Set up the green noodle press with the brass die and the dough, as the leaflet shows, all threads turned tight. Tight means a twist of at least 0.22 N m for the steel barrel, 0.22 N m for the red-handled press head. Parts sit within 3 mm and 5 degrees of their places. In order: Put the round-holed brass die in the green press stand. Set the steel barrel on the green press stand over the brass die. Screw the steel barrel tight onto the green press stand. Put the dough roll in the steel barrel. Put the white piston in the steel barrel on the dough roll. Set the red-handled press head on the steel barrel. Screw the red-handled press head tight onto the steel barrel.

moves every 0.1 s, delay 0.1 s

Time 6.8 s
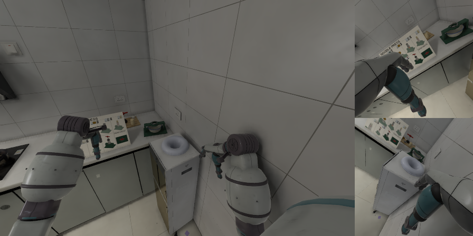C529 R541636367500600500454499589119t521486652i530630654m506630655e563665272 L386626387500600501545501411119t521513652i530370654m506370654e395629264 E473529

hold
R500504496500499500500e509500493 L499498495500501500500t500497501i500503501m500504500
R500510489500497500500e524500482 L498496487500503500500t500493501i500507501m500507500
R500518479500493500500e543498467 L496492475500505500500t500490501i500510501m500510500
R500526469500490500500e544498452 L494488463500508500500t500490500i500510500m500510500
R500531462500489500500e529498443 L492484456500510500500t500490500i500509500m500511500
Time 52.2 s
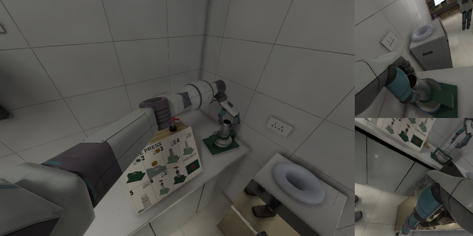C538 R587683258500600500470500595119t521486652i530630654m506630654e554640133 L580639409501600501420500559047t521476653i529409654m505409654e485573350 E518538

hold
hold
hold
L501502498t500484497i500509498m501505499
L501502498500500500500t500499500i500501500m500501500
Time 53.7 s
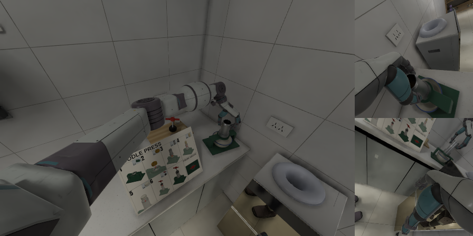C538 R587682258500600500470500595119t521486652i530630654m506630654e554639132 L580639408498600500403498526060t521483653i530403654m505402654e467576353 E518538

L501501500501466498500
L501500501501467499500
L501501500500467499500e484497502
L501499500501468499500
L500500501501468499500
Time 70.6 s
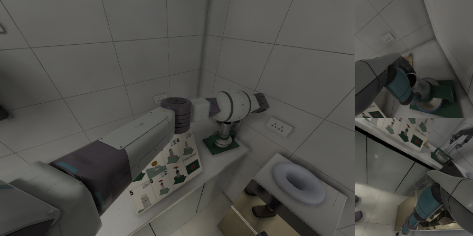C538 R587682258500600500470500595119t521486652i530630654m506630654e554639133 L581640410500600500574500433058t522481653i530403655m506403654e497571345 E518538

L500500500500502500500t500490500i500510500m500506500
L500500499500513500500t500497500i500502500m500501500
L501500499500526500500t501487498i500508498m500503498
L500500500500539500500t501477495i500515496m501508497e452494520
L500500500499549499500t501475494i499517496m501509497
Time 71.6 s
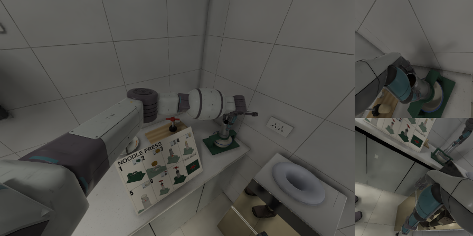C538 R587682258500600500470500595119t521486652i530630654m506630654e554639132 L581640409498600501462500407047t522476653i530409654m506408654e459565357 E518538

L500500500499537498500e480486504
L500500500498532499500e489482503
L500500500499531499500e495487502
L500500500499530499500e498497500
L500500500499528499500
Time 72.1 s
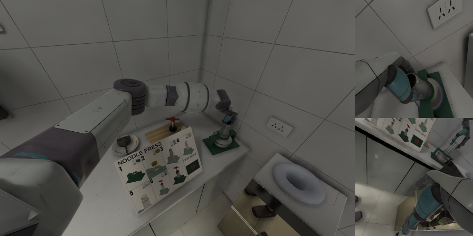C538 R587682258500600500470500595119t521486652i530630654m506630654e554639132 L581640408499600501414500450047t522476653i530409654m506408654e453559358 E518538

L500500500499528499500
L500500500499529499500
L500500500499530500500
L501500499499532500500t501471493i500517497m501509498
L501500499499533500500e533511494
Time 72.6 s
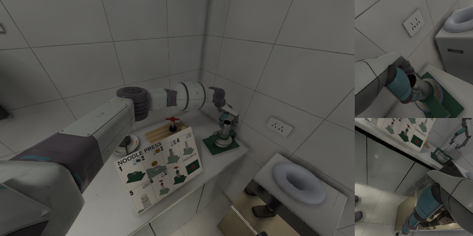C538 R587682258500600500470500595119t521486652i530630654m506630654e554639132 L580640408500600501400500501047t523476653i530409654m506408654e459570356 E518538

L501500499499533501500
L501500500500535501500
L501500499499535501500
L501500498499530501500
L501500498500524502500t495472493
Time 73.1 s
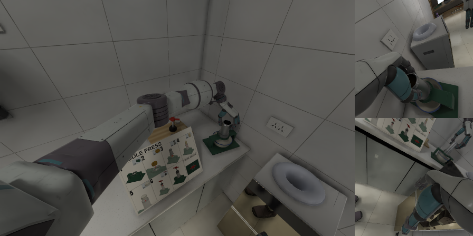C538 R587682258500600500470500595119t521486652i530630654m506630654e554639132 L580640409501600500418501558047t527476653i530409655m506409654e485571350 E518538

L500501497500520502500
L499500496500516502500e561486473
Lt492472493i499517496e537491482
L501499498e515496492
Lt491472493i499514497e505498497
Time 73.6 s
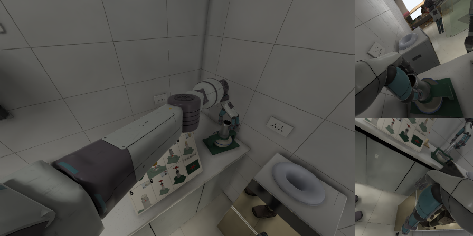C538 R586682258500600500470500595119t521486652i530630654m506630654e553639133 L579640409501600500435501576046t528476653i530411654m506409654e505566342 E518538

Le503499498
Le502499498
Lt490472493e502499498
Le502499498
Le501499499
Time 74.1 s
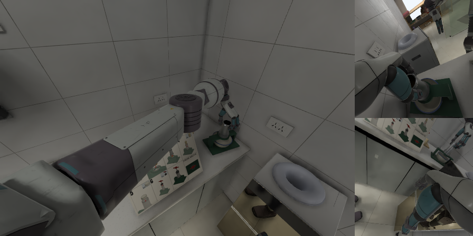C538 R587682258500600500470500595119t521486652i530630654m506630654e554639132 L580640408500600500435500576046t527476653i530411655m506409654e506566342 E518538

Lt494485497i500508498m501505499e501499499
Lt500499500i500501500m500501500e502499499
Lt500501500i500499500m500499500e502499498
Le502499499
L501500499500501500500t499499500i500499500m500499500e501500499
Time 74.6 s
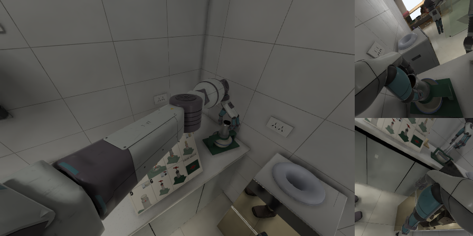C538 R587682258500600500470500595119t521486652i530630654m506630654e554639132 L580640408500600500435500576050t528479653i530410655m506408654e506566342 E518538

L500500499t499499500i500499500m500498500e500500499
Lt499502500i500495500m500495500e500500499
Lt495505499i500492500m500494500
Lt493505499
Lt494503500
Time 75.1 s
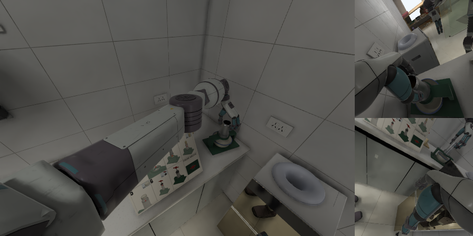C538 R586682258500600500470500595119t521486652i530630654m506630654e554639132 L580640408501600500436500577060t525483653i530403655m506402654e506566342 E518538

Lt498499500
L500499500t500499500i500499500m500499500
L500493500t500503500i500495500m500495500
L500483500t500505500i500494500m500495500
L498471501m500496500
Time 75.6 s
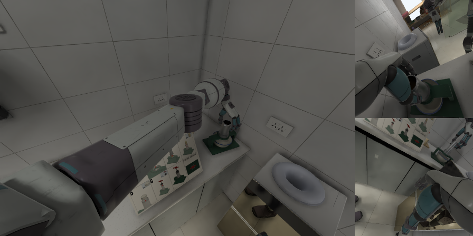C538 R586682258500600500470500595119t521486652i530630654m506630654e553639132 L580638408500600500436500577067t521485653i530399655m506398654e501565344 E518538

L496464501500499500500t500502500
L486471505500493500500e452489522
L474483510500486499500e434495525
L464495513499479499500e424502522
L461501515499473499500e419506517
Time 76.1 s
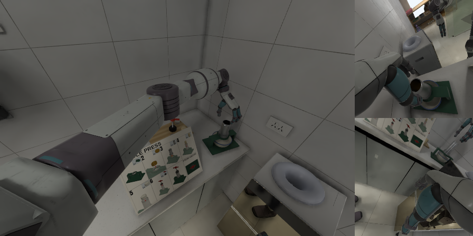C538 R586683258500600500470500595119t521486652i530630654m506630654e553639133 L574625410499600502429498570072t521489653i530396655m506396654e482561353 E518538

L459508515499467498500e417508512
L460512514499465498500e420507506
L460510515500465498500e427502501
L461513514500465499500e435499498
L461516514500465499500e441495495
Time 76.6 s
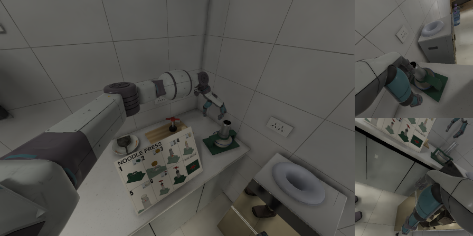C538 R587682258500600500470500595119t521486652i530630654m506630654e554639133 L554628418499600501402499520073t521489653i530396655m506396654e443562358 E518538

L462516515500465498500e448491494
L462516515500465498500e456488493
L464518513500466499500e465487494
L467517513501468500500e472490494
L468521512501468500500e475507492
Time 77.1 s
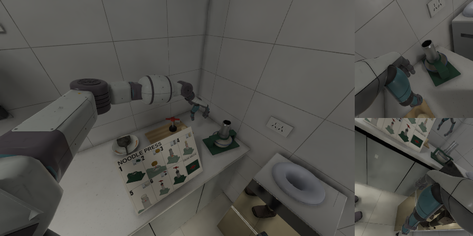C538 R587682258500600500470500595119t521486652i530630654m506630654e554639133 L533637425500600500412500453073t521489653i530396655m506396654e415556354 E518538

L468524513501467500500e477525490
L468527513501466500500e483527491
L470531512501466500500
L475533511501471500500
L481536508501477501500
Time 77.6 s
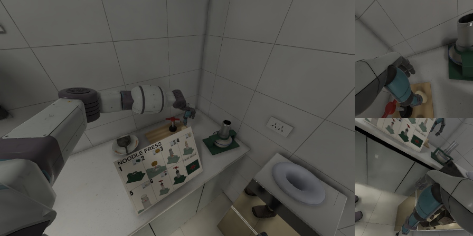C538 R587682258500600500470500595119t521486652i530630654m506630654e554639132 L517650431501600500454500411073t521489653i530396655m506396654e408568350 E518538

L489531504501487501500
L495522502501495501500
L498511502
L499505500
hold
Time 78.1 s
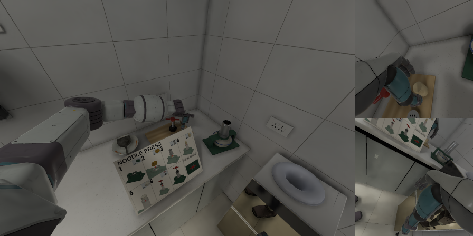C538 R587682258500600500470500595119t521486652i530630654m506630654e554639132 L513662433501600500469500405073t521489653i530396655m506396654e409574349 E518538

hold
hold
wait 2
L500501500
Le501497501
hold
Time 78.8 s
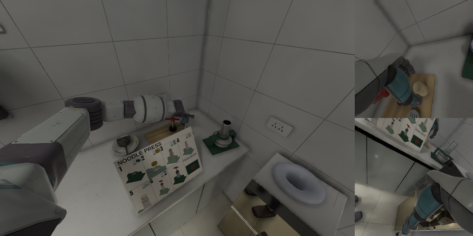C538 R587682258500600500470500595119t521486652i530630654m506630654e554639132 L513662433501600500469501405073t521489653i530396655m506396654e409574350 E518538

L500499500
hold
L499505499t500495500i500504500m500503500
L499512499t500492500i500507500m500507500
L500519499t500489500i500510500m500510500
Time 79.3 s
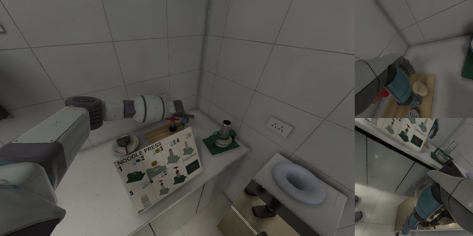C538 R587682258500600500470500595119t521486652i530630654m506630654e554639133 L512663433501600501469501405071t521488653i530396655m506396654e409573350 E518538

L500520500t500489500i500510500m500511500
L500515500t500490500i500511500m500511500
L499507500t500491500i500511500m500511500
Lt500491500i500505500m500505500
Lt500498500i500505500m500505500
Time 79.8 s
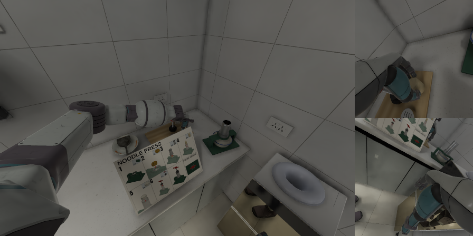C538 R586682258500600500470500595119t521486652i530630654m506630654e554639132 L512670433501600500469501405036t521471653i530414655m506415655e411578349 E518538

Lt500500499i500502499m500501499
Lt500499499i500504499m500502499
Lt500497499i500502499m500500499
L501495500t500495500i500503500m500502500
L501486500
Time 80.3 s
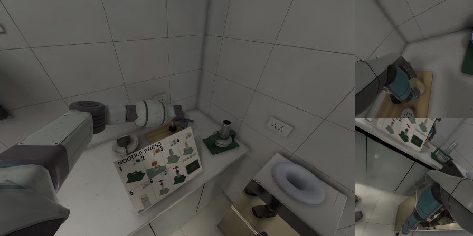C538 R586682258500600500470500595119t521486652i530630654m506630654e554639132 L512670432500600500469501405035t521471653i530416654m506416654e411578349 E518538

L505473499e498485503
L511461496t500495499i500504499m500503499e500479505
L520455493e504479506
L527456490i500504499m500503500e510482508
L534458488e516483509
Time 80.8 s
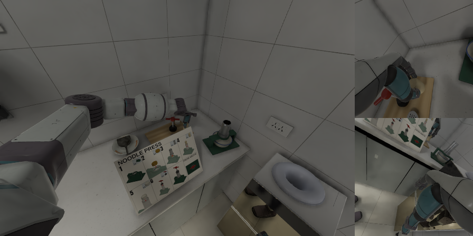C538 R587682258500600500470500595119t521486652i530630654m506630654e554640133 L517656431501600501469501405033t521470653i530417655m506417654e410570351 E518538

L537459487e521484509
L540462487e525485509
L542467485e529487509
L544469484e531488509
L544469485e533487508
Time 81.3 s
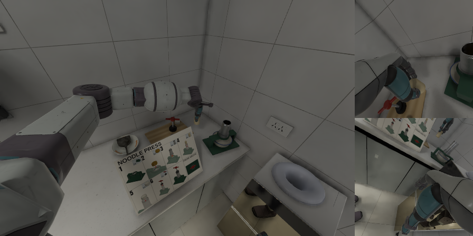C538 R587682258500600500470500595119t521486652i530630654m506630654e554639132 L539634423501600500469501405032t521470653i530417654m505418655e424561356 E518538

L545470485e535487507
L546471484e538488505
L546473484e539488504
L546475484e541488503
L546479484e541490502
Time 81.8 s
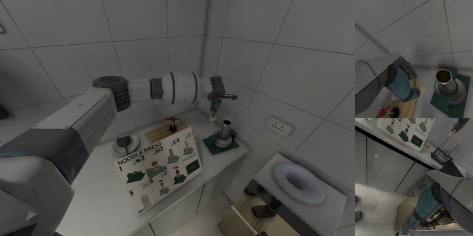C538 R587682258500600500470500595119t521486652i530630654m506630654e554639133 L560620416500600500469501405032t521470653i530418654m505418655e440556359 E518538

L545483484e541493500
L536492487e533497498
L523502492e522501498
L510506497
L502505499
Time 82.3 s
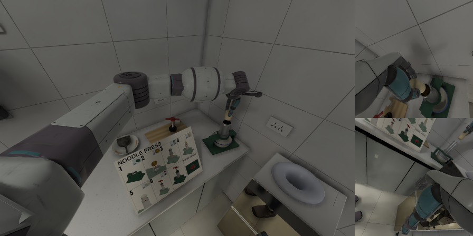C538 R586682258500600500470500595119t521486652i530630654m506630654e553639133 L581614409500600500469500405032t521470653i530418654m505418655e458554359 E518538

hold
hold
hold
hold
L499508499
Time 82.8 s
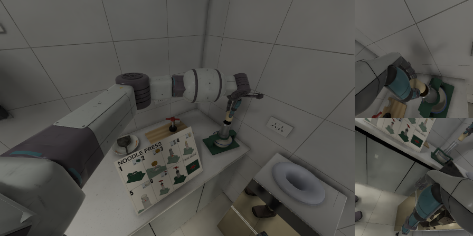C538 R587682258500600500470500595119t521486652i530630654m506630654e554639133 L581615409500600500469501405031t521470653i530418654m505418655e459554358 E518538

L498517497500499500500t501495499
L498526497
L500527499
L500524501e501510499
L500520500
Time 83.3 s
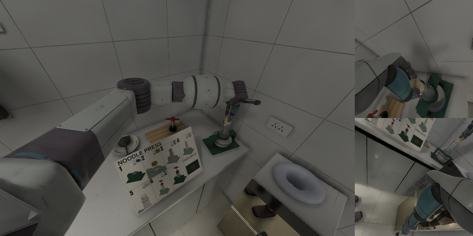C538 R587682258500600500470500595119t521486652i530630654m506630654e554639132 L581626408500600500470500405031t522469653i530418654m505418655e459560358 E518538

L500510500
L500503499
hold
hold
L500501500t500497500
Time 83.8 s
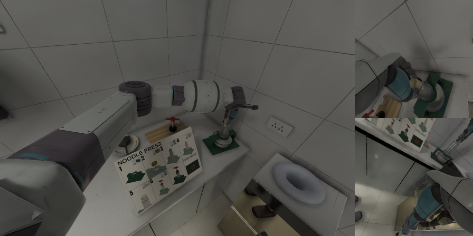C538 R587682258500600500470500595119t521486652i530630654m506630654e554639132 L581629408500600500470501405031t522469653i530418654m505418655e459561358 E518538

L500502500t500499500i500501500m500501500
Lt500501500i500499500m500499500
hold
Lt500501500i500499500m500499500
Lt500502500i500497500m500497500
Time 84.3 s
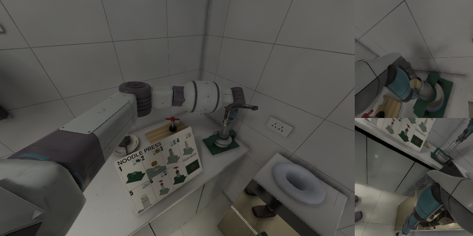C538 R587682258500600500470500595119t521486652i530630654m506630654e554639132 L581630408500600500470501405033t522470653i530417654m505417655e459562358 E518538

Lt500506500i500493500m500492500
Lt500509500i500491500m500489499
Li500492500
Lt500504500
Lt500501500
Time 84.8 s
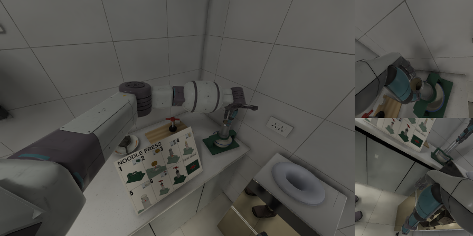C538 R586682258500600500470500595119t521486652i530630654m506630654e554639132 L580630408500600500470500405052t521479653i530406654m505406654e459562358 E518538

L500499500
L498492502t500504500i500496500m500496500
L494484505500501500500t500507500i500493500m500492500
L482480513500502500500t500509500i500491500m500491500
L468483522500503500500e471488503
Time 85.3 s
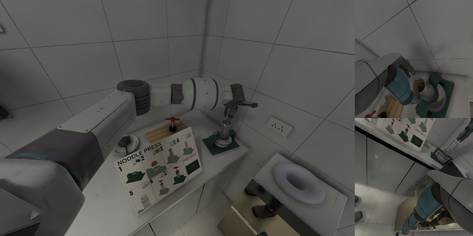C538 R586682258500600500470500595119t521486652i530630654m506630654e553639132 L579625409500600501469501405064t521484653i530400655m505400654e457560358 E518538

L458488529500504500500e463490502
L455492532499506500500e461494501
L454498532499507500500e462498500
L455499533500507500500e463499498
L455498533500507499500e466500497
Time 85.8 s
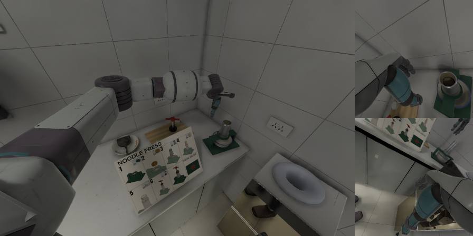C538 R587682258500600500470500595119t521486652i530630654m506630654e554639132 L554621426500600501458501409073t521489653i530396654m505396654e436556358 E518538

L455500532500507500500e468501496
L455504531500507500500e472502496
L455505532500507500500e475503495
L455507532500507499500e478504495
L456512531499507500500e481507495
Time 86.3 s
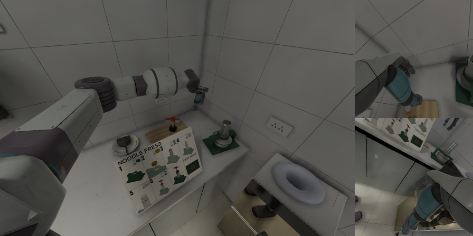C538 R587682258500600500470500595119t521486652i530630654m506630654e554639133 L533622442500600501447501415073t521489653i530396654m505396654e424557357 E518538

L457518530500507500500e486511496
L460521530500507500500e490513496
L462526528500507500500e495516497
L465535524500507500500e500521497
L470540521501507500500e505524497
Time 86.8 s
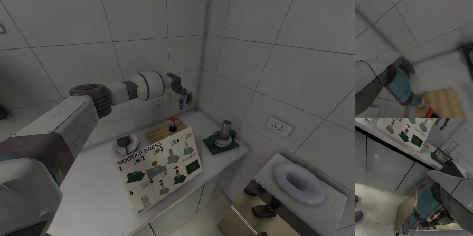C538 R586682258500600500470500595119t521486652i530630654m506630654e554639132 L511634457500600500436500423073t521489653i530396654m505396654e418563354 E518538

L475542519501507500500e511525497
L481551514500507500500e517529497
L486553510500507500500e521530497
L491549507501505500500e523527496
L495544504501503500500e524524496
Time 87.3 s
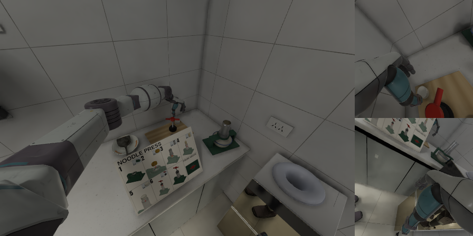C538 R586682258500600500470500595119t521486652i530630654m506630654e554639132 L500658465501600499427500432073t521489653i530396654m505396654e425577353 E518538

L497534502e520518497
L499523500
L500510501
L500503500
hold
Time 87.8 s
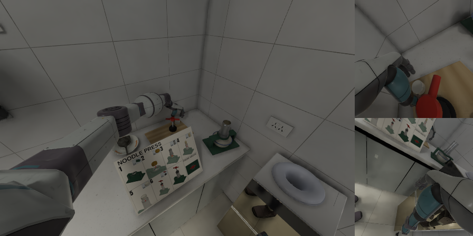C538 R587682258500600500470500595119t521486652i530630654m506630654e554639132 L499671466501600500426501433073t521489653i530396654m505396654e434585352 E518538

hold
L500507500t500496500i500502500m500501500
L499513500t500492500i500506500m500505500
L500517499t500490500i500509500m500508500
L500515500t500489500i500510500m500510500
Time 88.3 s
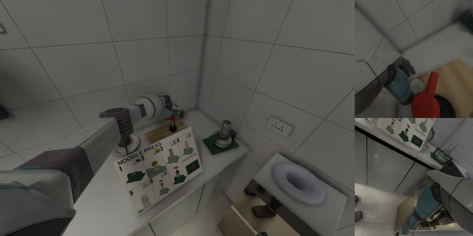C538 R586682258500600500470500595119t521486652i530630654m506630654e554639132 L499675466501600500426500433064t521483653i530400654m505399654e436587351 E518538

L500509500t500490500i500510500m500511500
L500503500t500491500i500511500m500511500
Lt500491500i500510500m500510500
Lt500498500i500505500m500504500
Lt500500499i500501500m500499500
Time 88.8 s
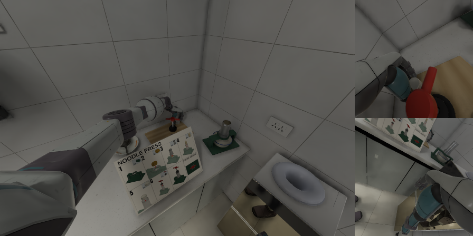C538 R587682258500600500470500595119t521486652i530630654m506630654e554639133 L499678466501600500426501433038t521472654i530414655m505414655e439589351 E518538

Lt501495499i499503499m501500500
L500499500t501490498i499505498m501502499
L500490500
L501479499t501489498i500507499m500504499
L504464497500501500500
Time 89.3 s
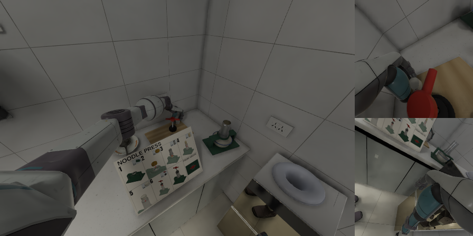C538 R586682258500600500470500595119t521486652i530630654m506630654e553639132 L499674466500600500426501433037t522471653i530414654m506413654e435587351 E518538

L509455493e473475505
L516451488500502500500e474472505
L523452484500503500500e479473504
L529456479499503500500
L533460477499503500500
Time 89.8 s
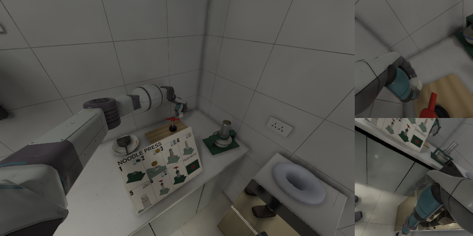C538 R587682258500600500470500595119t521486652i530630654m506630654e554639132 L509650459500600501424501436037t522471653i530415655m506414654e423574353 E518538

L537465474
L539469472499503499500e500483503
L541472471499503499500
L543475470500503500500
L544479469500503500500
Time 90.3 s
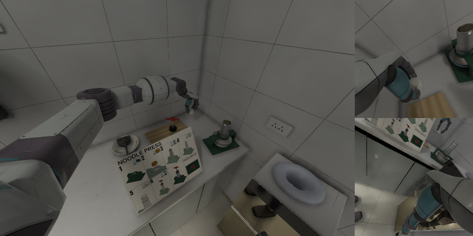C538 R587682258500600500470500595119t521486652i530630654m506630654e554639133 L530634444500600501421501439037t522471653i530415655m506414654e423566355 E518538

L544481469499503500500e514489505
L544482469499503500500e517488505
L545483468499503500500e519490504
L545485468500503500500e521493504
L546485468500503500500e523493504
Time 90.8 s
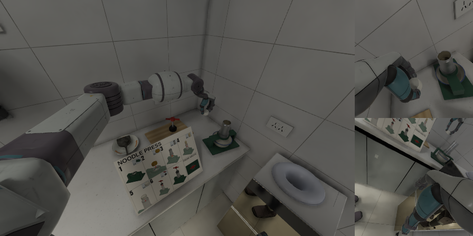C538 R587682258500600500470500595119t521486652i530630654m506630654e554639132 L553625427500600501417500444037t522471653i530415655m506414654e432561357 E518538

L545488468e525494503
L545489468500502499500e527494502
L544492469500502499500e528495501
L539499472500502500500e527499501
L527507480e520504500
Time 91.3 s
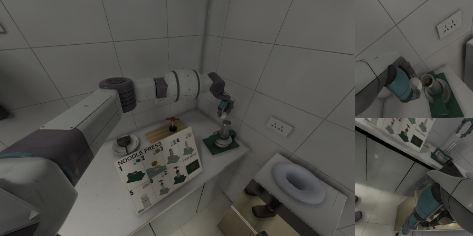C538 R587682258500600500470500595119t521486652i530630654m506630654e554639133 L576621411500600500415500447037t522471653i530415655m506414654e446558359 E518538

L515509490e511505500
L506505497
L501504499
hold
hold
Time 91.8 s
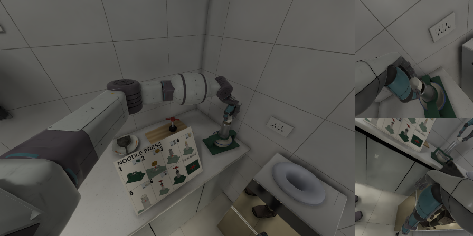C538 R587682258500600500470500595119t521486652i530630654m506630654e554639132 L580623408500600501415501447037t522471653i530415655m506414654e449560358 E518538

L501506500
L502511501
L502513501
L501511500
L500507499
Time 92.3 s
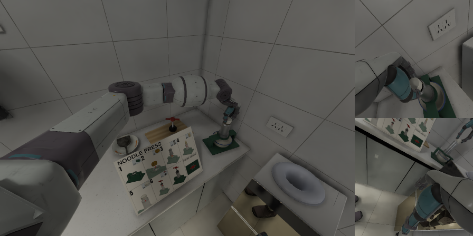C538 R586682258500600500470500595119t521486652i530630654m506630654e554639132 L581628408500600500415500447037t522471653i530415655m506414654e450562358 E518538

L500503499
hold
hold
L500502500t501493499i500505499m500503499
Lt500497500i500502500m500501500
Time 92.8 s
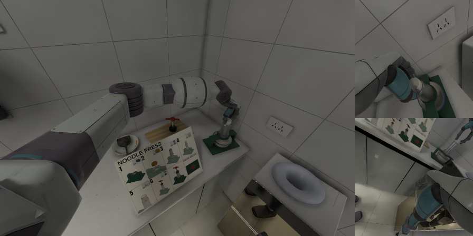C538 R587682258500600500470500595119t521486652i530630654m506630654e554639132 L581629408500600501415501447037t521471653i530415655m506414654e450563358 E518538

L500502500t500501500i500499500m500499500
hold
Lt500501500i500499500m500499500
Li500499500m500499500
Lt500503500i500497500m500497500
